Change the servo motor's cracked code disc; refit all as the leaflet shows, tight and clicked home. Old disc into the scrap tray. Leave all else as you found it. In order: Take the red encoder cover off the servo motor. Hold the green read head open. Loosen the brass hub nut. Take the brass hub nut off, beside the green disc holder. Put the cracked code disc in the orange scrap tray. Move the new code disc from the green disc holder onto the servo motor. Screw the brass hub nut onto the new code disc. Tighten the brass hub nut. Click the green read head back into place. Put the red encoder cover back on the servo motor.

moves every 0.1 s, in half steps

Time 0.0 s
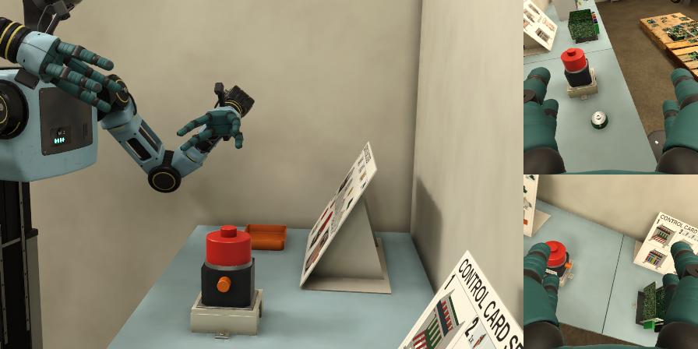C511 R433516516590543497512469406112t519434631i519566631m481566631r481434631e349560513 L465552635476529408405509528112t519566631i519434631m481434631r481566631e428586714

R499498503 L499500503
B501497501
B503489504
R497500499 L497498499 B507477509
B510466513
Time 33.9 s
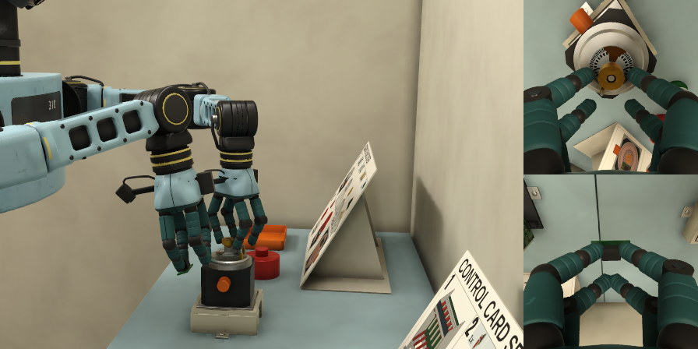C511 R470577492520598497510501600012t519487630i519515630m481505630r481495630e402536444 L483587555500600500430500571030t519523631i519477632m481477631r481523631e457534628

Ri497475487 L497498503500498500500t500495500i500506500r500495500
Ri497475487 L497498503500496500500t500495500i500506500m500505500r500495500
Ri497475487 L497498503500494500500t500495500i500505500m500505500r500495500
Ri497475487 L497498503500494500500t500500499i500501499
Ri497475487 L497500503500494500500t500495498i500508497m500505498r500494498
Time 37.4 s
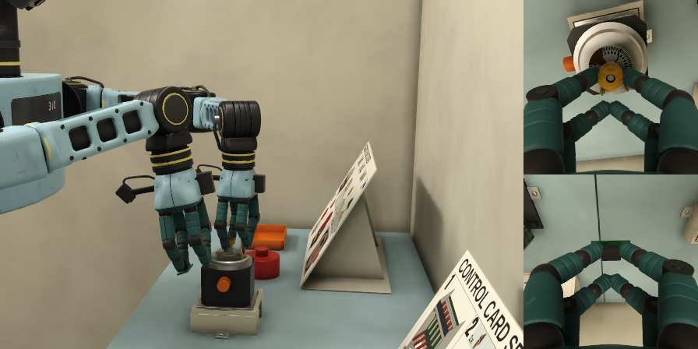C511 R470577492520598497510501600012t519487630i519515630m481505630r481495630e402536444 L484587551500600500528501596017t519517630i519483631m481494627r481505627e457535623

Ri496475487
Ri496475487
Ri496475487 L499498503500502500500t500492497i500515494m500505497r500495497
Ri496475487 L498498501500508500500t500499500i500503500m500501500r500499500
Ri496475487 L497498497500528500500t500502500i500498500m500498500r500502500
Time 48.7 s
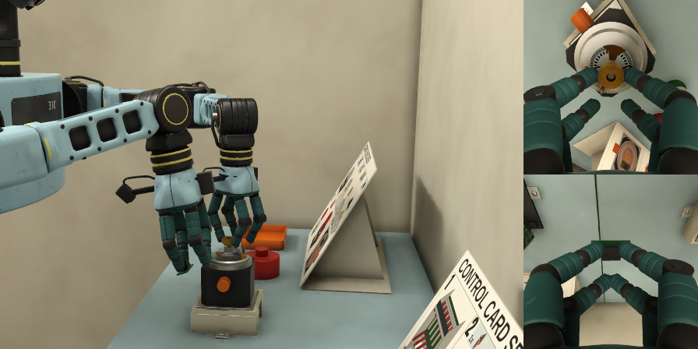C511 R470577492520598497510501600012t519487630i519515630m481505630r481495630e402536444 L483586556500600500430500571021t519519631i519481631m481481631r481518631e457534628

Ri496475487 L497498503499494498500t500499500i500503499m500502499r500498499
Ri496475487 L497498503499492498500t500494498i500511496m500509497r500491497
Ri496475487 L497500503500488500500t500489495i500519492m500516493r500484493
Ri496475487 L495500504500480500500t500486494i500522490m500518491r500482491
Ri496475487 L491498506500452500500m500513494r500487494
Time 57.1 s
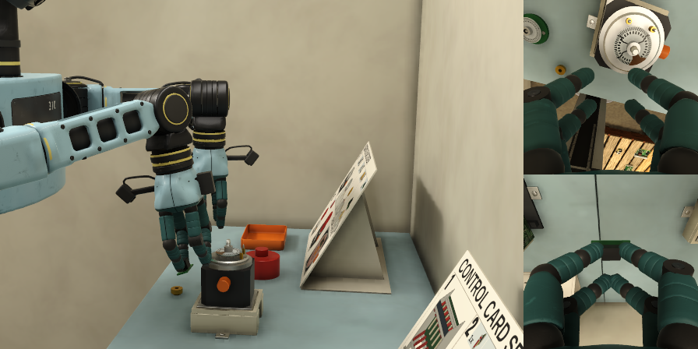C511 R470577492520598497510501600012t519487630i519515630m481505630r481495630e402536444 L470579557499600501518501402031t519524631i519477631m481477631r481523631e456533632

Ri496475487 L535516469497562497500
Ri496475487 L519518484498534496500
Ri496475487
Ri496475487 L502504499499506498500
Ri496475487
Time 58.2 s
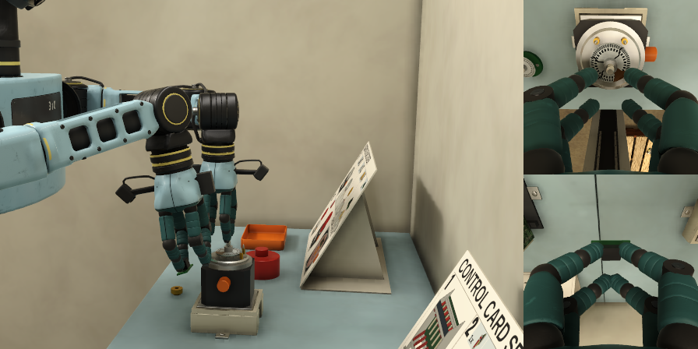C511 R470577492520598497510501600012t519487630i519515630m481505630r481495630e402536444 L475585553500600500490500401023t519520631i519480631m481480631r481520631e457535627

Ri496475487 L499542503i500501500m500501500r500499500
Ri496475487 L499532503t500496499i500507498m500507498r500494498
Ri496475487 L497522503t500500501i500499500m500499500r500501500
Ri496475487 Lr500501501
Ri496475487 Lt500502501m500497501
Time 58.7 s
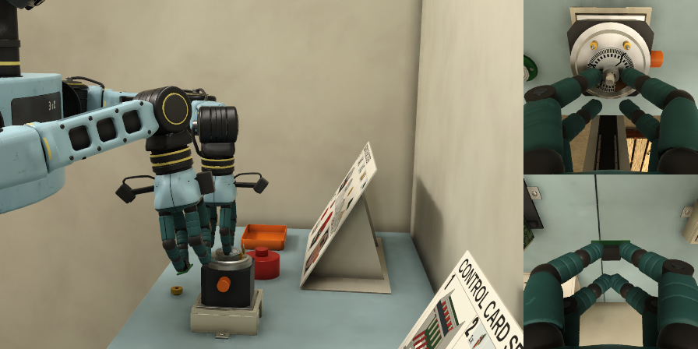C511 R470577492520598497510501600012t519487630i519515630m481505630r481495630e402536444 L475590553500600500490500401017t519517631i519484630m481483630r481517630e457537627

Ri496475487 L499504503i500496501
Ri496475487
Ri496475487 Lt499502501
Ri496475487 Lt500503501i500496502
Ri496475487
Ri496475487
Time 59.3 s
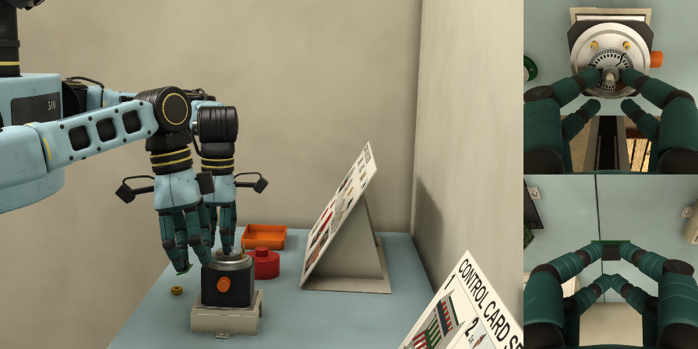C511 R470577492520598497510501600012t519487630i519515630m481505630r481495630e402536444 L475590553501600500490500401020t519518631i519482631m481481631r481519631e457537627

Ri496475487 Lt500496501i500503501m500505501r500494500
Ri496475487 L499502503t500496500i500504500m500505500
Ri496475487 Lt500495500i500505500m500505500r500494500
Ri496475487 L499502503t500494500i500506500m500506500r500494500
Ri496475487 Li500505500
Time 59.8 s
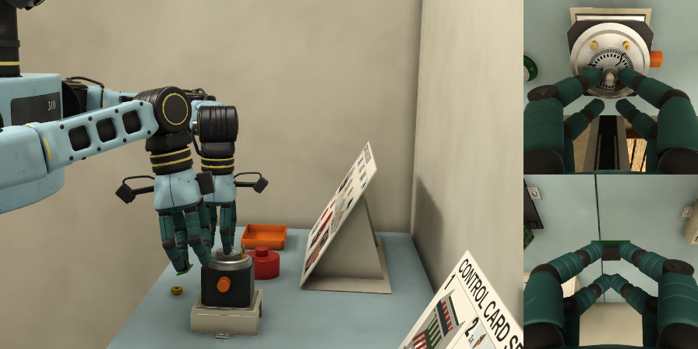C511 R470577492520598497510501600012t519487630i519515630m481505630r481495630e402536444 L475590553501600500490500401013t519514631i519485631m481486631r481513631e457537627

Ri496475487 Lt500498499i500504498m500504498r500496498
Ri496475487 Lt500495497i500510495m500508496r500492496
Ri496475487 Lt500491495i500516492m500512493r500487493
Ri496475487 Li500515494m500510495r500489495
Ri496475487 Li500515494m500508496
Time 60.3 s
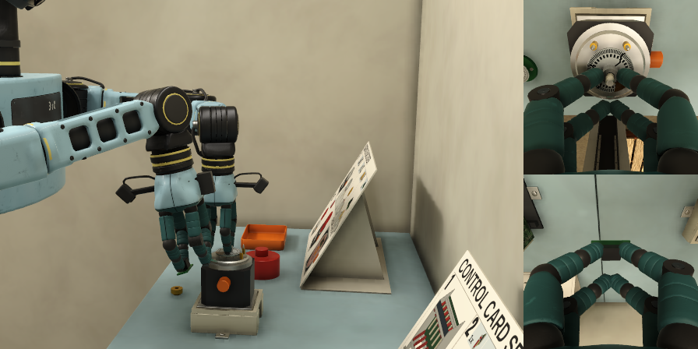C511 R470577492520598497510501600012t519487630i519515630m481505630r481495630e402536444 L475590553500600500490500401011t519513630i519486630m481494628r481505628e457537627

Ri496475487 L499500503t500491497
Ri496475487
Ri496475487
Ri496475487 L499492503
Ri496475487 L499480503
Ri496475487 L499470503
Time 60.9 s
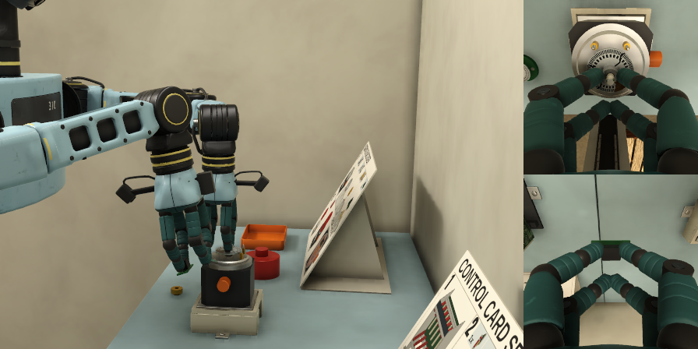C511 R470577492520598497510501600012t519487630i519515630m481505630r481495630e402536444 L475589553500600500490500401011t519513631i519486630m481494628r481505629e457537627

Ri496475487 L497464503
Ri496475487 L497458503t500492497i500513496m500506498r500494497
Ri496475487 L497456503t500495498i500508497m500502499r500498499
Ri496475487 L501460519499500498500t500496499i500506498m500500501r500499500
Ri496475487 L502468542500500494500i500507498m500501500
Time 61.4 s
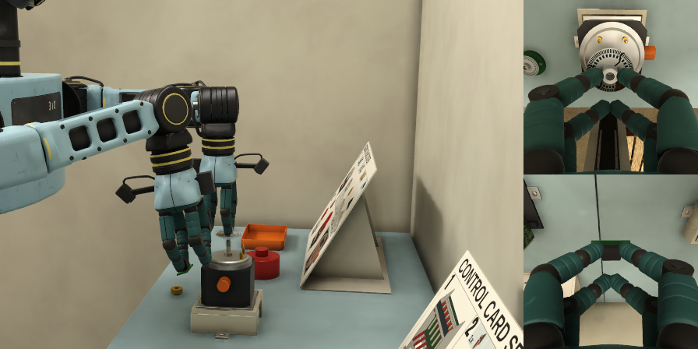C511 R470577492520598497510501600012t519487630i519515630m481505630r481495630e402536444 L476580554501600500490500401012t519513631i519485631m481492629r481506629e457533627

Ri496475487 L507480581500500489500m500501500r500499500
Ri496475487 L512492620498500484500
Ri496475487 L516500651498500479500t500495498i500508497m500502499r500498499
Ri496475487 L519504667497500477500t500494497i500510496m500504498r500496498
Ri496475487 L517504674499498477500t500493497i500511495m500505497r500495497
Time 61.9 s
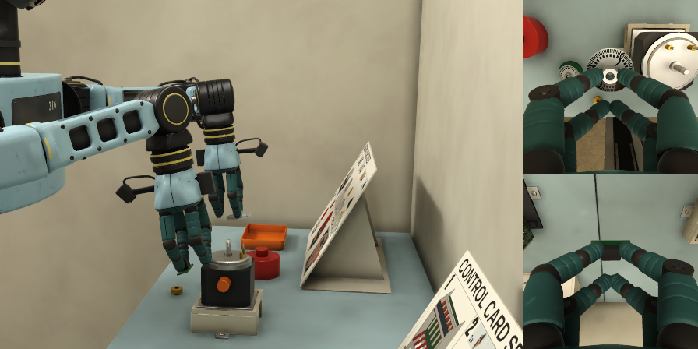C511 R470577492520598497510501600012t519487630i519515630m481505630r481495630e402536444 L479579579514599498490499401011t519513631i519485631m481493629r481506629e451533650

Ri496475487 L517502674501498480500t500492497i500513495m500507497r500493497
Ri496475487 L518502676500498485500i500514495m500508497r500492497
Ri496475487 L520502676500500489500t500491496i500515494m500508496r500492496
Ri496475487 L522502677
Ri496475487 L522500677502500499500m500508496r500492496
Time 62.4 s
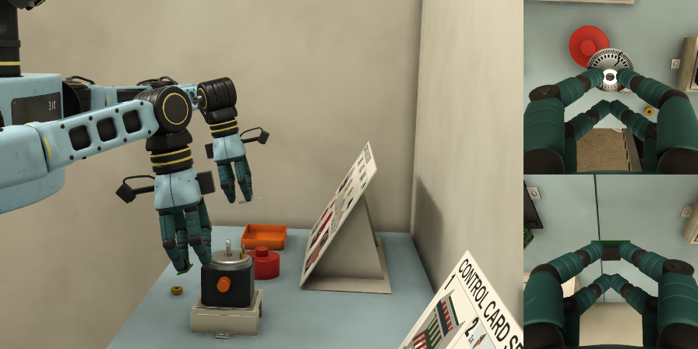C511 R470577492520598497510501600012t519487630i519515630m481505630r481495630e402536444 L483579610523597497490499400010t519513630i519486631m481494629r481505629e431534677

Ri496475487 L522498675502498506500t500491497
Ri496475487 L522496675502498510500
Ri496475487 L523496674504500516500
Ri496475487 L523498674504500520500
Ri496475487 L524506670505500522500
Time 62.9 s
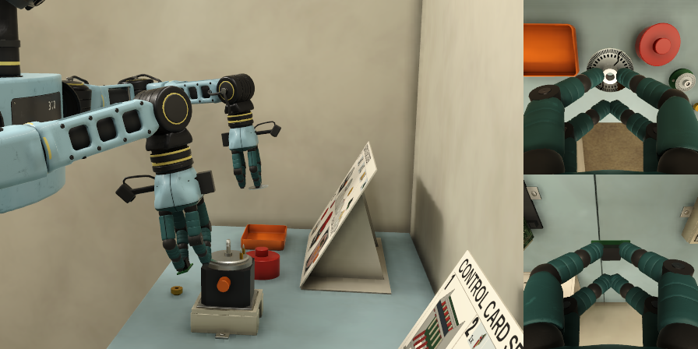C511 R470577492520598497510501600012t519487630i519515630m481505630r481495630e402536444 L488579649514599498491499400010t519513630i519486631m481494629r481505629e414533687

Ri496475487 L523520663503498523500
Ri496475487 L520552645504498520500e510504498
Ri496475487 L518586622503500518500e517510493
Ri496475487 L511620586e520514492
Ri496475487 L506640552503500507500
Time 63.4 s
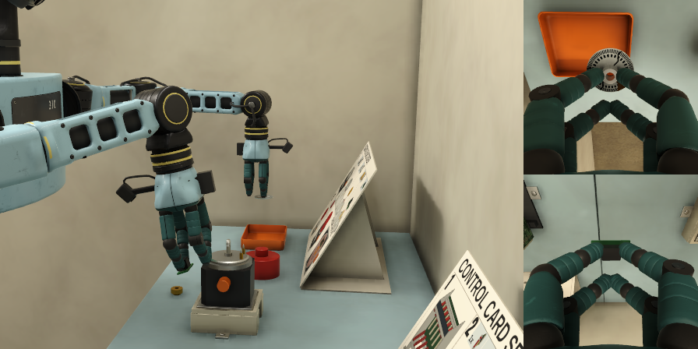C511 R470577492520598497510501600012t519487630i519515630m481505630r481495630e402536444 L492591674501600498491498400010t519513630i519486631m481494629r481505629e415534686

Ri496475487 L501632523
R497500499i496475487 L499608507
Ri496475487 L497570499
Ri496475487
Ri496475487
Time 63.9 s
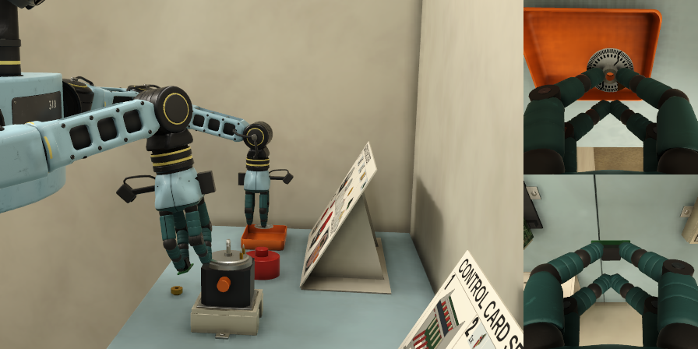C511 R470577492520598497510501600012t519487630i519515630m481505630r481495630e402536444 L492611677500600500492499400010t519513630i519486631m481494629r481505629e418538685

Ri496475487
Ri496475487
Ri496475487
Ri496475487
Ri496475487
Ri496475487 L498500496
Ri496475487 L498498494
Ri496475487
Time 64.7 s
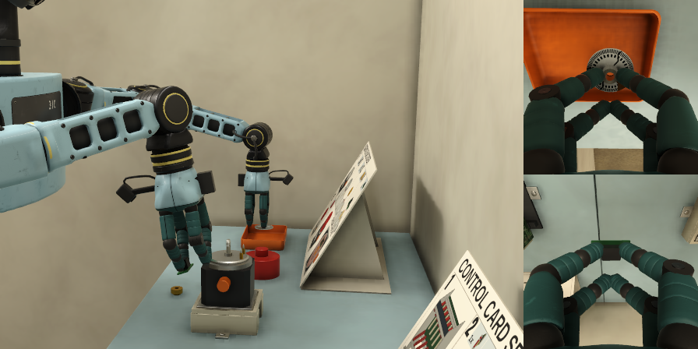C511 R470577492520598497510501600012t519487630i519515630m481505630r481495630e402536444 L492611676500600500491500400010t519513630i519486631m481494629r481505629e418538685

Ri496475487 L498498496
Ri496475487
Ri496475487
Ri496475487
Ri496475487 L500498504
Ri496475487 L508498520
Ri496475487 L516504534
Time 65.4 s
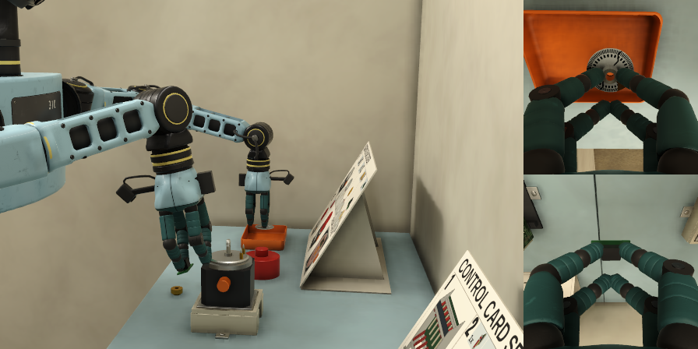C511 R470577492520598497510501600012t519487630i519515630m481505630r481495630e402536444 L493611678500600499491499400010t519513630i519486631m481494629r481505629e418538685

Ri496475487 L517522536
Ri496475487 L512540530
Ri496475487 L507552517
Ri496475487 L501550508
Ri496475487 L498540501
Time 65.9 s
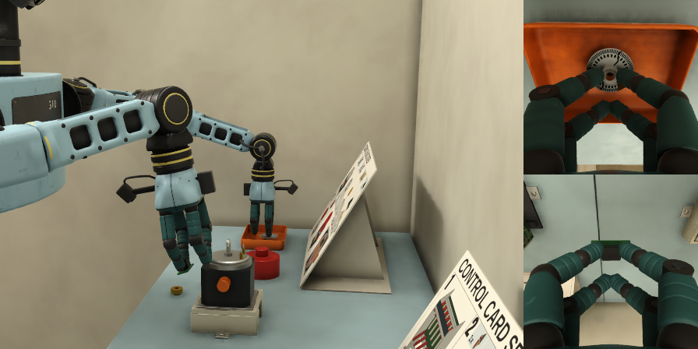C511 R470577492520598497510501600012t519487630i519515630m481505630r481495630e402536444 L495619682500600499491499400010t519513630i519486631m481494629r481505629e422541682

Ri496475487 L497528499
Ri496475487
Ri496475487 L497506499
Ri496475487
Ri496475487
Ri496475487
Ri496475487 Lt500492497i500514494
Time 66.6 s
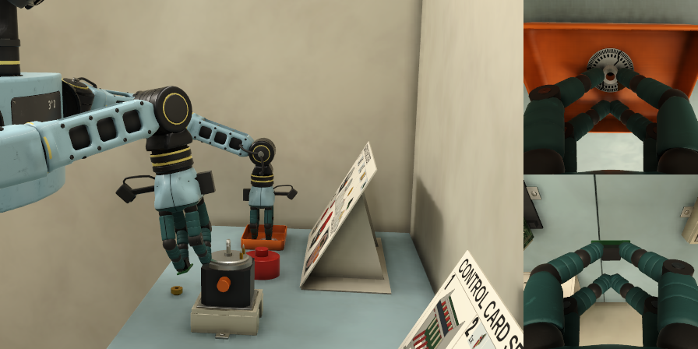C511 R470577492520598497510501600012t519487630i519515630m481505630r481495630e402536444 L495622682500600500491500400011t519513631i519486631m481493629r481506629e422542682

Ri496475487 Lt500497499i500506498m500503499r500497499
Ri496475487 L497500499t500501500i500499500m500499500r500501500
Ri496475487 L497498499t500503500i500497500m500497500r500503500
Ri496475487 L497496499t500504500i500495500m500496500r500504500
Ri496475487 L497482499t500504500m500496500r500504500
Ri496475487 L497460499t500503500i500496500
Ri496475487 L497428493501500497500i500499500m500495501r500507501
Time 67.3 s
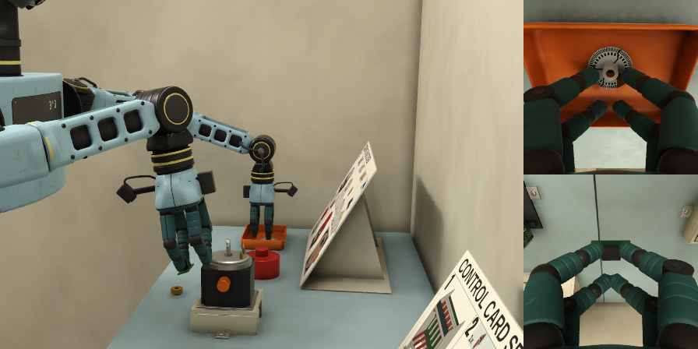C511 R470577493520598497510501600012t519487630i519515630m481505630r481495630e402536444 L495619682500600500491500400021t519518631i519481631m481488629r481510629e422542682

Ri496475487 L491398482m500494501r500507501
Ri496475487 L483386457503500490500m500494501r500507501
Ri496475487 L471394428503500486500m500495501r500505501
Ri496475487 L460420397504500479500t500501500m500497501
Ri496475487 L450450373505500474500r500502501
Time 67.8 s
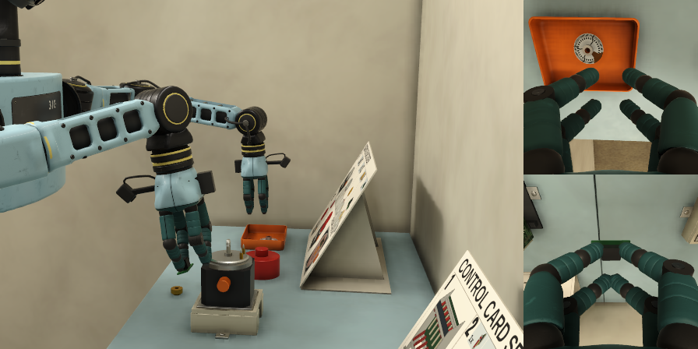C511 R470577492520598497510501600012t519487630i519515630m481505630r481495630e402536444 L491600671509600502492503400021t519519631i519481631m481482630r481518630e413536687

Ri496475487 L446476358505502474500m500499501
Ri496475487 L443492348504502477500
Ri496475487 L442500342502502484500
Ri496475487 L442500342
Ri496475487 L444500341496500502500e562510477
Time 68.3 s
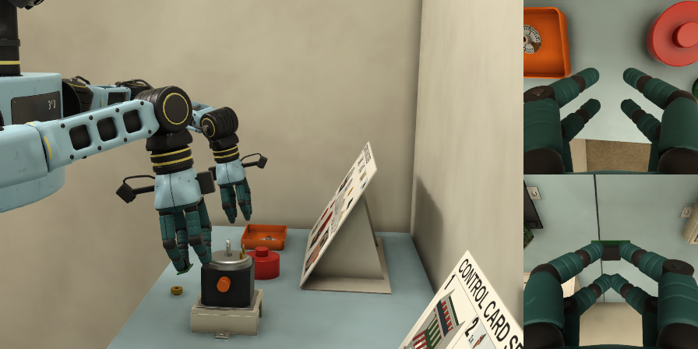C511 R470577492520598497510501600012t519487630i519515630m481505630r481495630e402536444 L482598644522597506491508401022t519519631i519481631m481481631r481519631e410535688

Ri496475487 L444498341494500511500e584512462
Ri496475487 L447496343494500522500e602512448
Ri496475487 L445494345494502528500e609514434
Ri496475487 L452496360494502528500e602512428
Ri496475487 L457498379495502526500e585514433
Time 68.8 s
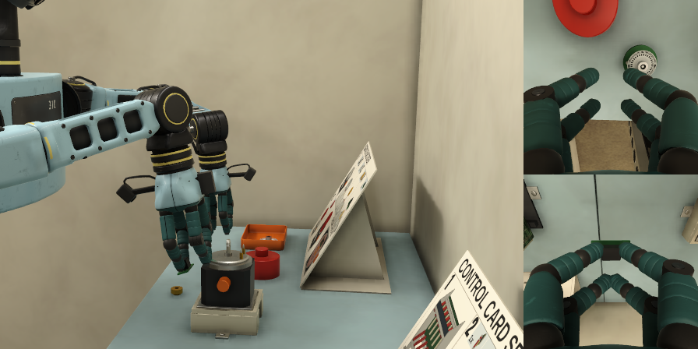C511 R470577492520598497510501600012t519487630i519515630m481505630r481495630e402536444 L472598613510599502490503401022t519519631i519481631m481481631r481519631e429538678

Ri496475487 L468516411495500519500e562516445
Ri496475487 L479538444497500514500
Ri496475487 L488558470
Ri496475487 L493564488
Ri496475487 L497552497498500501500
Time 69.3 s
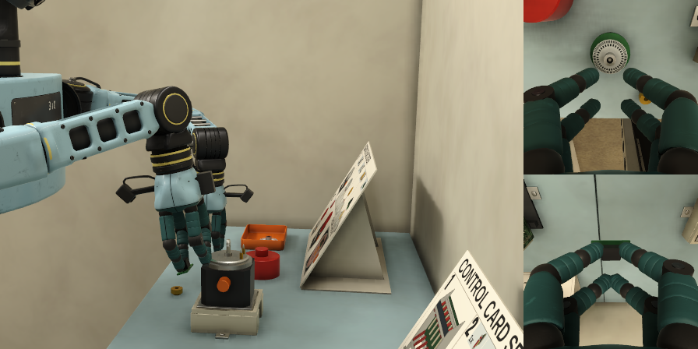C511 R470577492520598497510501600012t519487630i519515630m481505630r481495630e402536444 L468605601500600501490501400022t519519631i519481631m481481631r481519631e437542670

Ri496475487
Ri496475487
Ri496475487
Ri496475487
Ri496475487
Ri496475487
Ri496475487
Ri496475487 L497500503
Ri496475487
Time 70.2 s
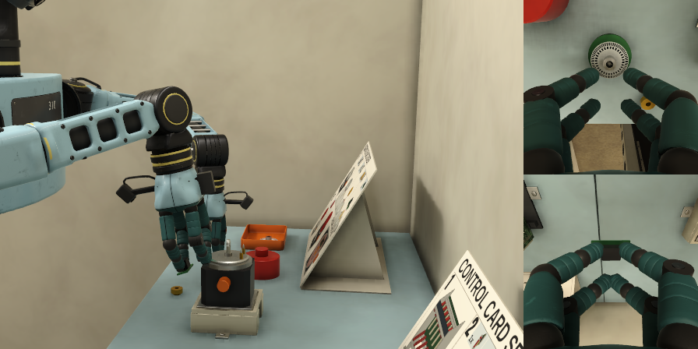C511 R470577492520598497510501600012t519487630i519515630m481505630r481495630e402536444 L468609601500600500490500400022t519519631i519481631m481481631r481519631e437543670

Ri496475487
Ri496475487
Ri496475487
Ri496475487
Ri496475487
Ri496475487 L498504501
Ri496475487 L498520501
Ri496475487 L496538502
Ri496475487 L496546502
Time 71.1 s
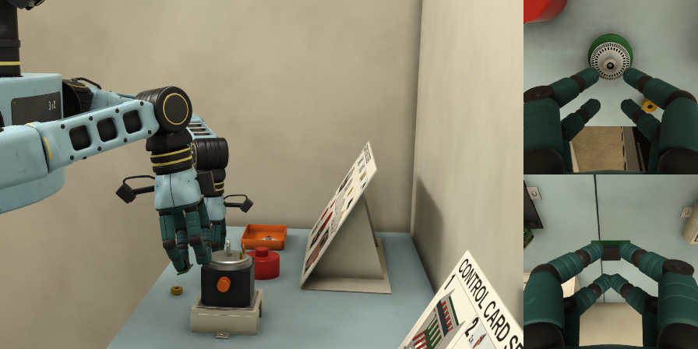C511 R470577492520598497510501600012t519487630i519515630m481505630r481495630e402536444 L468612601500600500490500400022t519519631i519481631m481481631r481519631e437544670

Ri496475487 L496542502
Ri496475487 L498532501
Ri496475487 L498522501
Ri496475487
Ri496475487
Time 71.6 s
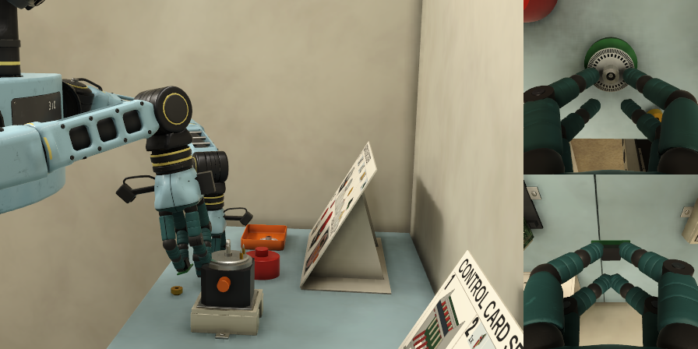C511 R470577492520598497510501600012t519487630i519515630m481505630r481495630e402536444 L468618601500600500490500400021t519519631i519481631m481481631r481519631e437547669

Ri496475487 Lt500500501
Ri496475487 L498504501
Ri496475487 Li500500501
Ri496475487
Ri496475487 Li500499501
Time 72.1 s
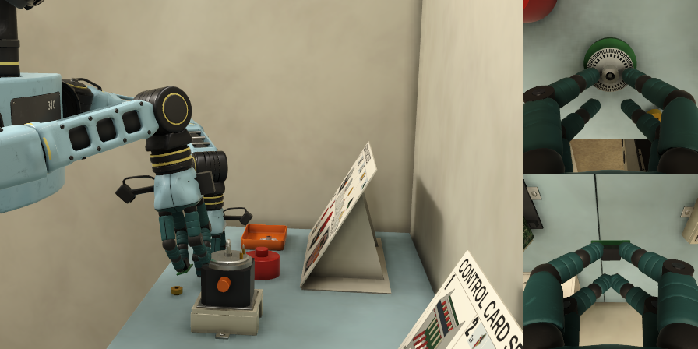C511 R470577492520598497510501600012t519487630i519515630m481505630r481495630e402536444 L468618601501600500490500400020t519518631i519481631m481481631r481519631e437547669

Ri496475487
Ri496475487 Lt500495500i500504500m500505500r500495500
Ri496475487 L497502503
Ri496475487 L497500503i500505500m500505500r500495500
Ri496475487 Lt500495500i500505500m500505500r500495500
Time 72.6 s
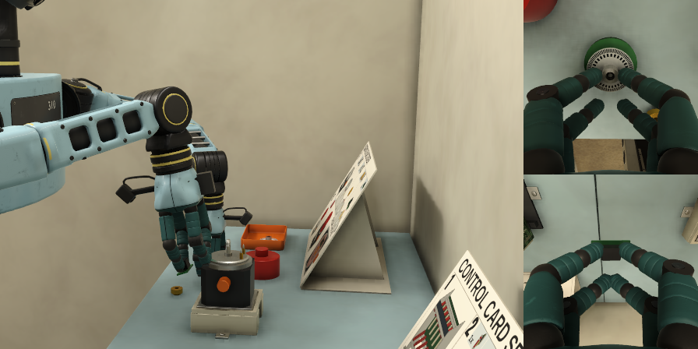C511 R470577492520598497510501600012t519487630i519515630m481505630r481495630e402536444 L468618601500600500490500400013t519514631i519484631m481486631r481514631e437547670

Ri496475487 Lt500499500i500501500m500502500r500498500
Ri496475487 Lt500496498i500507497m500506497r500494497
Ri496475487 Lt500493497i500512495m500511495r500489495
Ri496475487 Lt500491496i500515494m500513494r500487494
Ri496475487 Lm500509496r500491496
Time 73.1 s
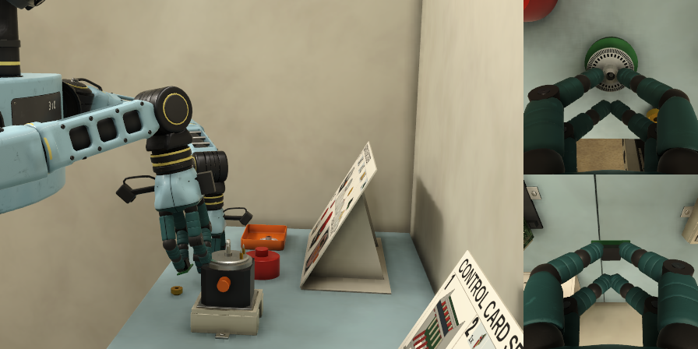C511 R470577492520598497510501600012t519487630i519515630m481505630r481495630e402536444 L467618601500600500490500400011t519513630i519486631m481494628r481506628e437547670

Ri496475487 Lt500490496m500507497r500493497
Ri496475487
Ri496475487
Ri496475487
Ri496475487 L498494501
Ri496475487 L498486501
Ri496475487 L498478501
Ri496475487 L498472501
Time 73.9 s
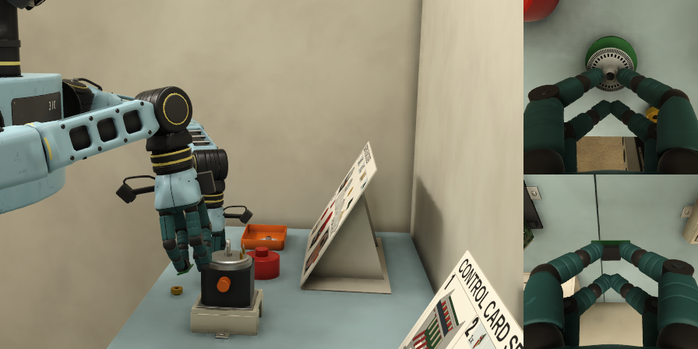C511 R470577492520598497510501600012t519487630i519515630m481505630r481495630e402536444 L467616601500600500490500400011t519513630i519486631m481494628r481506628e437546670

Ri496475487 L498462501
Ri496475487 L498448501
Ri496475487 L498418501
Ri496475487 L497388499
Ri496475487 L499366492
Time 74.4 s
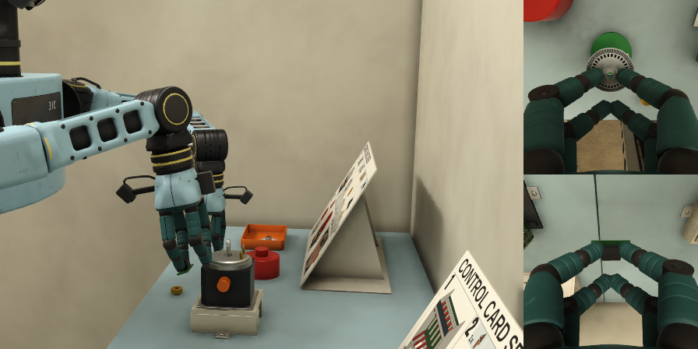C511 R470577492520598497510501600012t519487630i519515630m481505630r481495630e402536444 L468604601500600500490500400011t519513630i519486631m481494628r481506628e436542671

Ri496475487 L501362480e520450485
Ri496475487 L506376452
Ri496475487 L511398420
Ri496475487 L515430388
Ri496475487 L518460365
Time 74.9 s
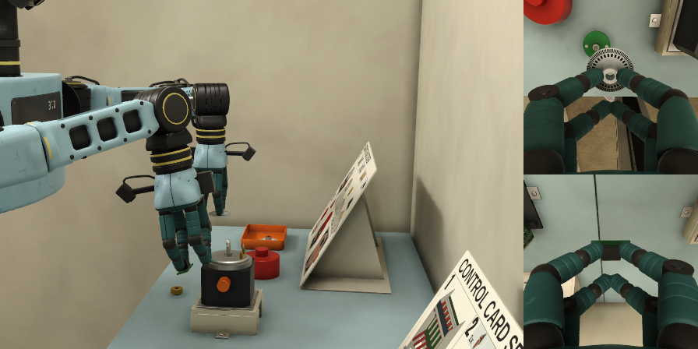C511 R470577492520598497510501600012t519487630i519515630m481505630r481495630e402536444 L469581591500600500490500400011t519513630i519486631m481494628r481506628e444534662

Ri496475487 L521480351
Ri496475487 L521492345
Ri496475487 L519498350
Ri496475487 L517502366
Ri496475487 L511510400
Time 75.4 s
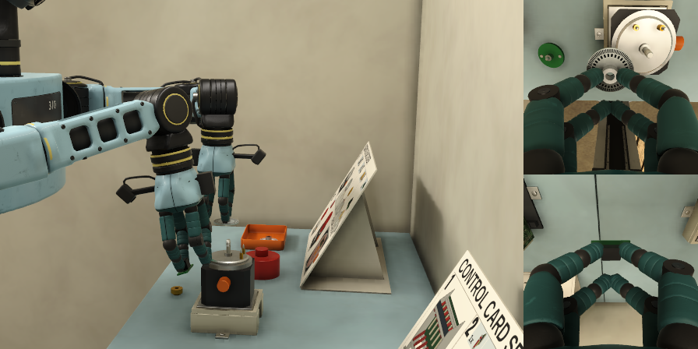C511 R470577492520598497510501600012t519487630i519515630m481505630r481495630e402536444 L474578564499600501490501400011t519513630i519486631m481494628r481506628e456532634

Ri496475487 L508520434
Ri496475487 L503520466
Ri496475487
Ri496475487
Ri496475487
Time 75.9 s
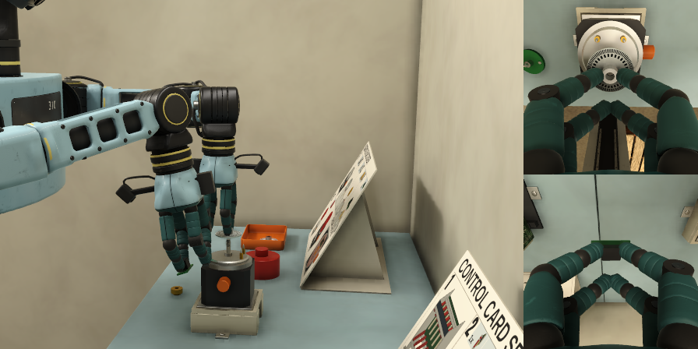C511 R470577492520598497510501600012t519487630i519515630m481505630r481495630e402536444 L475581552500600501490501400011t519513630i519486631m481494628r481506628e457533626

Ri496475487 L498500501497500499500
Ri496475487
Ri496475487 Lt500491497i500515494
Ri496475487
Ri496475487
